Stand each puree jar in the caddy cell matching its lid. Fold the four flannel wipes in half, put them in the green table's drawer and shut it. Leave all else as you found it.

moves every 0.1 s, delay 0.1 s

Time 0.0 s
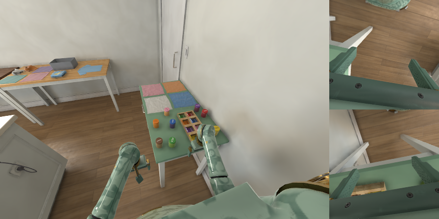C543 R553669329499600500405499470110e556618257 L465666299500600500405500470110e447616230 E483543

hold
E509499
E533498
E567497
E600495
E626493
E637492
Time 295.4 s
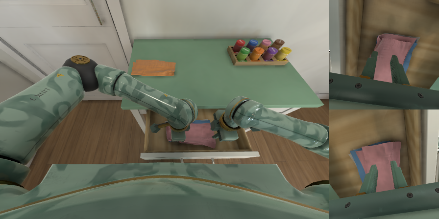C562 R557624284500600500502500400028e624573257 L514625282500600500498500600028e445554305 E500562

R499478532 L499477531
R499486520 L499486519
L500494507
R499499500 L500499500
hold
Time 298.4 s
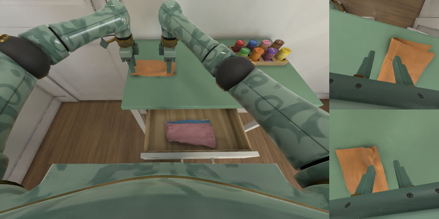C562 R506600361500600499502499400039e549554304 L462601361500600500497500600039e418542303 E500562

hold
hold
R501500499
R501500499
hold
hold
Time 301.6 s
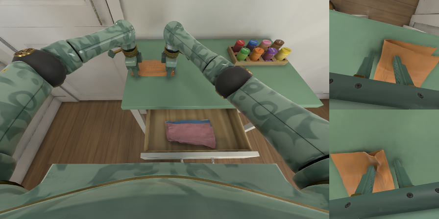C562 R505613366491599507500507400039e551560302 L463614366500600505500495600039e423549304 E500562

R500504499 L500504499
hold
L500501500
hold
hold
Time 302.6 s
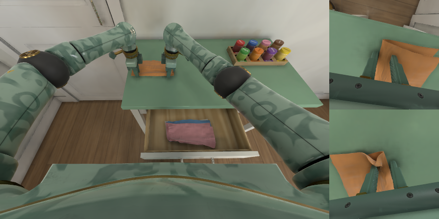C562 R505614367491599507501507400027e549560303 L463616367500600505500495600026e424550304 E500562

R500501504500500500490 L500500504500500500490
R500501504500500500490 L500500504501500500490
R501502504501501500496 L500501504501500500497
R501502505 L500501504
R501502505 L500501503500500500495
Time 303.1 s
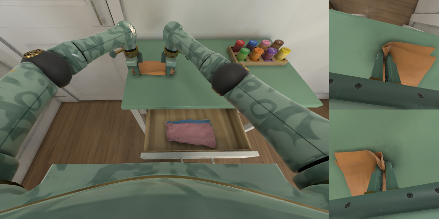C562 R505614369491599507501507400008e547557303 L463616369500600506500494600003e426550304 E500562

R501502505500500500500 L499501504
R501502504 L499501504
hold
hold
hold
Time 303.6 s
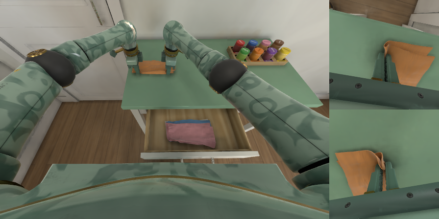C562 R505614371491599507500507400008e544555303 L463616371500600505500495600002e428550305 E500562

R501498501 L500497501
R501494501 L500493500
R501489500501499499500 L500487499500499500500
R500484499501499499495 L500483498
R500482498500499499500 L500481498501499500500
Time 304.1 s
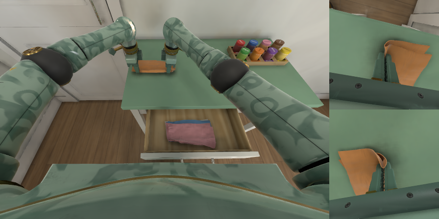C562 R505611370492599507501507400004e545555303 L463612370500600506499494600002e427549304 E500562

R500481498 L500481498
R501481497500500498500 L501480497501500500500
R502479496501500498500 L501479496501500501500
R502478495502500499500 L502478495502499501500
R503478494502500499500 L503477494502500500500
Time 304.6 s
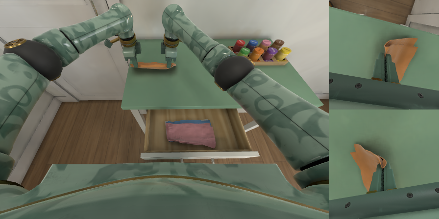C562 R506601369494599508502508400003e548553304 L463602369499600508498492600002e423544305 E500562

R503477493502500499500 L503477493502500500500
R503477493502500499500 L503477493502500500500
R503477493502500499500 L503477492502500500500
R504478492502500499500 L504478492502500500500
R506480488502500499500 L507480488502500500500
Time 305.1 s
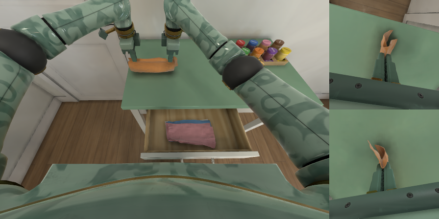C562 R507589366495599512502512401003e554554305 L465591366499599512498488599002e419538304 E500562

R511484484502500499500 L511484483502500500500
R516491479501500499500e530505500 L516490478
R519497475501500499500 L520496475
R521500473 L521500474500500500500
R522501473 L521501474501500500500
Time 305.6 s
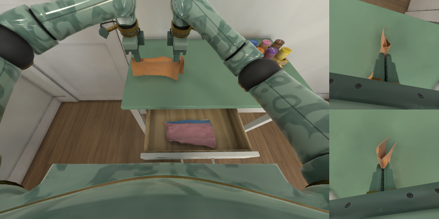C562 R514584356497599516502516401003e567555305 L472585356499599515498485599002e415534303 E500562

R521501473500500499500 L521501473
R521501473 L521501473
R521501474 L521500474500500500500
R521501474500500500500 L521500474501500500500
R521501473e528501489 L521501473
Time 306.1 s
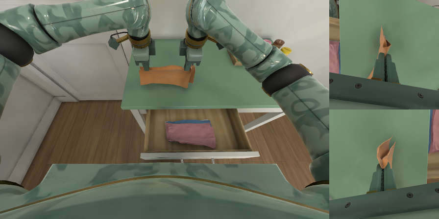C562 R524584344498598517502517402003e584557301 L482585344500599516498484599002e417532304 E500562

R521501473e527501488 L521500473501500500500
R521501473500500499500e527499487 L521500474
R521501473 L521500474
R521501474 L521501474501500500500
R521501474500500500500 L521501474
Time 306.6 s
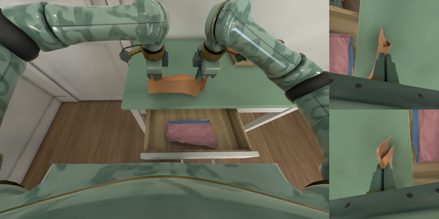C562 R536585330499598519503519402003e599557295 L494586329499598518498482598002e422530305 E500562

R521501473 L521501473
R521500474501501499500 L521500473500500500500
R521500474e523498482 L521500473501500500500
R521501473 L521500474
R521501474500500500500 L520500474501500500500
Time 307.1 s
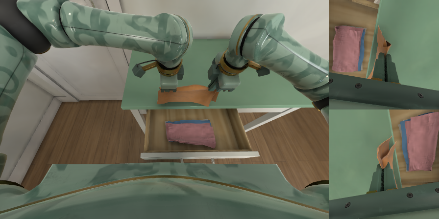C562 R547585316499598520502520402003e612555286 L505586316499598520498480598002e432526307 E500562

R520500475 L520500474
R517500479501500499500 L517500479
R512500484 L512500485
R506500492 L506501492500500500500
hold
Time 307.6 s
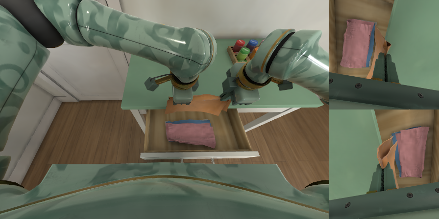C562 R556585306500598521502521402003e622554276 L514586305499598520498480598002e442523307 E500562

L500500499
hold
hold
hold
hold
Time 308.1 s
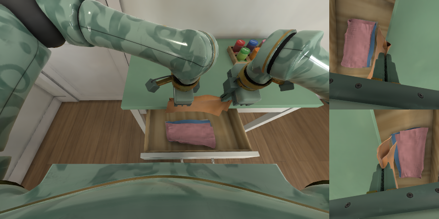C562 R556585306500598521502521402003e623553275 L514587305499598520498480598002e443523307 E500562

hold
hold
hold
hold
hold
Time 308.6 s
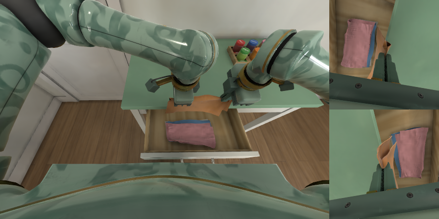C562 R556585306500598521502521402003e623553275 L514587305499598520498480598002e443523307 E500562

hold
hold
hold
hold
hold
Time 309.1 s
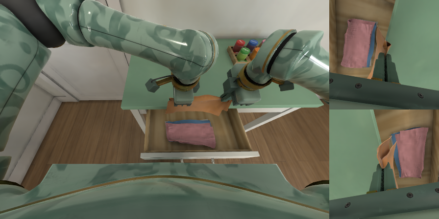C562 R556585306500598521502521402003e623553275 L514587305499598520498480598002e443523307 E500562

hold
hold
hold
hold
R500505498 L500504499
R500511498 L500510498
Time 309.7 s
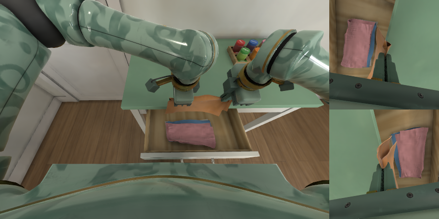C562 R556586306500598521502521402003e623553275 L514587305499598520498480598002e443523307 E500562

R500517497 L500518497501500500500
R500522496e499520490 L500523497
R500525496e499523488 L499525497
R499525497 L499525497501501500500
R500523500504500500500 L499524500504501500500
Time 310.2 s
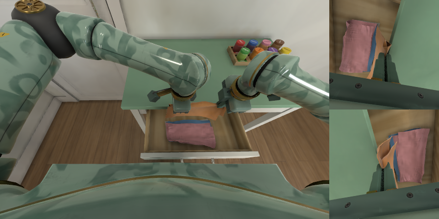C562 R556596304500598521502521402003e622561271 L514597304499598521498479598002e444529307 E500562

R500523503508500501500 L500522504508500500500
R500522505510500501500 L500520506510500500500
R500522507511500500500 L500520507511500500500
R499522507511499500500 L499521508511500500500
R499521507511499500500e498519478 L499520507511500500500e506516498
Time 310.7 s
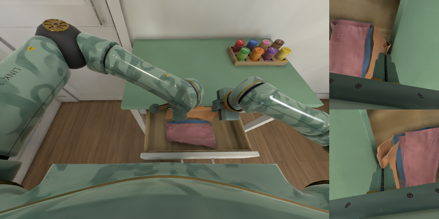C562 R556608307499594535502535406003e622572262 L514609306499594535498465594002e447536307 E500562

R500519505509500500500 L500518505509500500500
R500517504507500500500 L500516504506500500500
R500514502505500500500 L499514502504500500500
R499513499 L499513499503500500500
R500510491500500500500 L500510492500500500500
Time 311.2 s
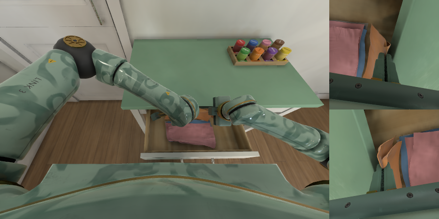C562 R556618309499589546502546411003e621578254 L514618308499589546498454589002e449543306 E500562

R500507485497500500500 L501507485497500500500
R501504480495500500500 L500505480495500500500
R501504480495500500500 L500504480495500500500
R501506481494500500500 L500506481494500500500
R500508482493500500500 L501509481493500500500
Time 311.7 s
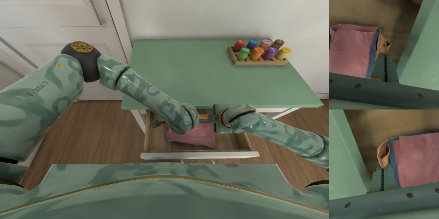C562 R556621301499591541502541409003e623578250 L514621300499591541498459591002e451546306 E500562

R500509483493500500500 L500511482493500500500
R500510485493500500500 L500512483493500500500
R500511486492500499500 L500512484492500500500
R500511486492500499500 L500513484491500500500
R500511486492500500500 L500513485492500500500
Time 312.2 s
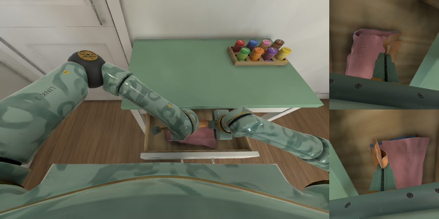C562 R556627293499596528502528404003e623578249 L514627292499596528498472596002e452551305 E500562

R500512487493500500500 L500513486494500499500
R500513489494500500500 L500513487494500499500
R500513489494500500500 L499513487494500500500
R500513489494500500500 L500513488494500500500
R500512489494500500500 L500512488494500500500
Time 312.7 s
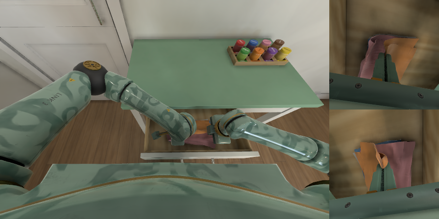C562 R556633287499599516502516401003e623579248 L514634285500599517498483599002e451557303 E500562

R500510491495500500500 L500510491495500500500
R500507494 L500507493497500500500
R500503497498500500500 L500503496
L500501498
hold
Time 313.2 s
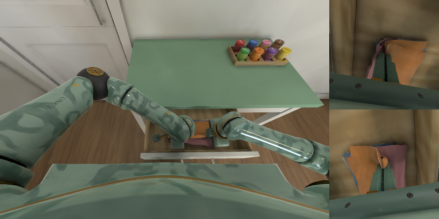C562 R556637284499599510502510401003e622580247 L514638281500599511498489599002e450561302 E500562

hold
R500500498501501500513
R500500497501501500523
R500499496
R500497496500500499505
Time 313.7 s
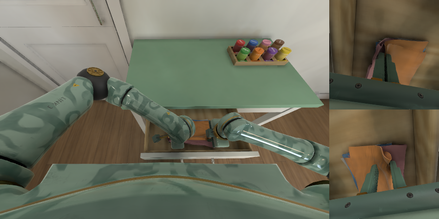C562 R556637283499599511502511401026e622580246 L514639281500599511498489599002e450561302 E500562

R500496497
R500495498
R501490499501500500500
R502485500502500500500
R502482502503500500500
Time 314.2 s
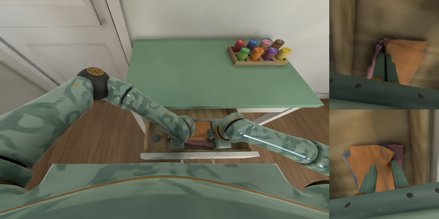C562 R557634282500599512502512401031e623580247 L514639281500599511498489599002e450561302 E500562

R501483502
R501490502501500500500
R500496500
hold
hold
R502502502501500500496
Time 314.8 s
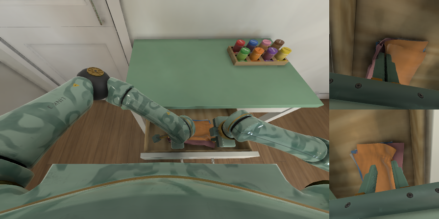C562 R557628283500599514502514401031e624577248 L514639281500599511498489599002e450561302 E500562

R503505504501500500486
R505507507501500500500
R506509509501500500492
R507510510502500500500
R507510510502500500493
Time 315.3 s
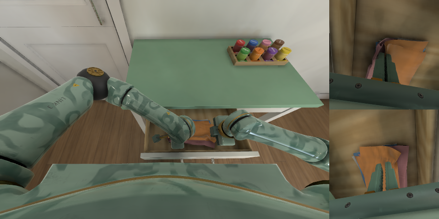C562 R559631286500599515502515401007e625577247 L514639281500599511498489599002e450561302 E500562

R507509510
R506509509501499500500
R505508506
R504507503
R502506502
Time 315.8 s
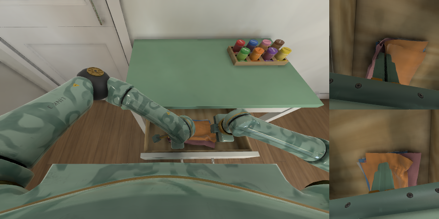C562 R562636290500598518502518402000e626576246 L514639281500599511498489599002e450561302 E500562

R501504502
R500502501
hold
hold
hold
R500502499
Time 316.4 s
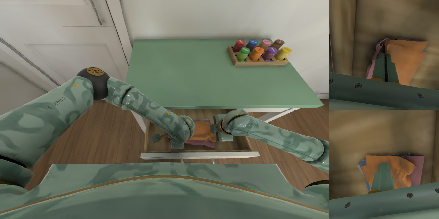C562 R563638291500598518502518402000e625576245 L514639281500599511498489599002e450561302 E500562

R500505499
hold
R500501500
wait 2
R500501500
hold
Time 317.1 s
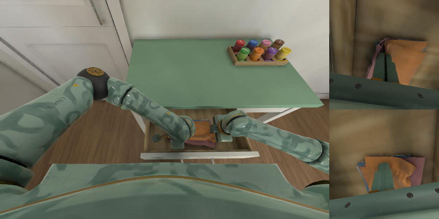C562 R563640291500598518502518402000e625577245 L514639281500599511498489599002e450561302 E500562

R500501499
hold
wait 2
R500501500
hold
hold
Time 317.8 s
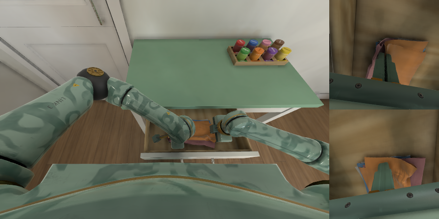C562 R563641291500598518502518402000e625577245 L514639281500599511498489599002e450561302 E500562

hold
R500501500
R500502500
hold
R499500499
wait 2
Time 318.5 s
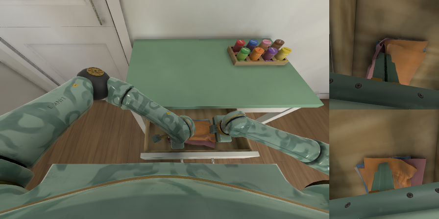C562 R563641291500598518502518402000e625577245 L514639281500599511498489599002e450561302 E500562

R500501500
hold
R500501500
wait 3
R500501499
R500503499
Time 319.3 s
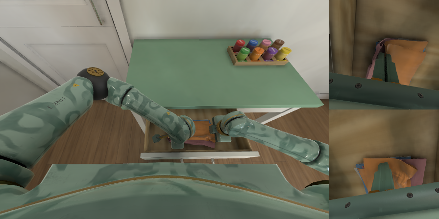C562 R563642291500598518502518402000e625578245 L514639281500599511498489599002e450561302 E500562

hold
R500501500
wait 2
R499500502
R498500504
R498500505
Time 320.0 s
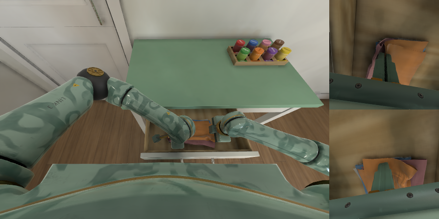C562 R563643292500598518502518402000e625578245 L514639281500599511498489599002e450561302 E500562

R498500504
R498500504
R498500505
hold
hold
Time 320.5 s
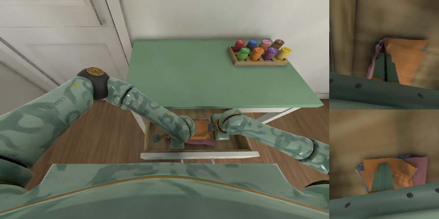C562 R562643294500598518502518402000e623579246 L514639281500599511498489599002e450561302 E500562

hold
R499498499
R499495499500501501500
R500490499
R500487498
R499488492499500500500
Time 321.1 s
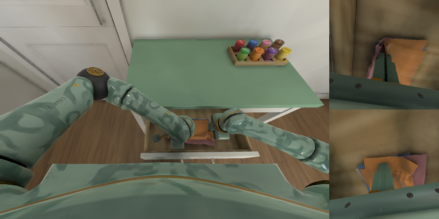C562 R562641294499598518501518402000e624578247 L514639281500599511498489599002e450561302 E500562

R497490486
R497493481498500500500
R496495480498500500500
R497499484498500500500
R498504489
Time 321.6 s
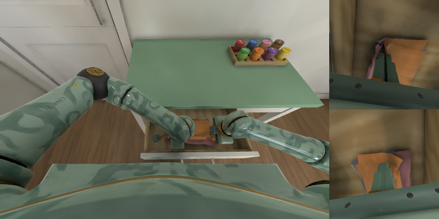C562 R560636287499599515501515401000e625577245 L514639281500599511498489599002e450561302 E500562

R499508493
R499510495
R499510498
R498509501
R498505503
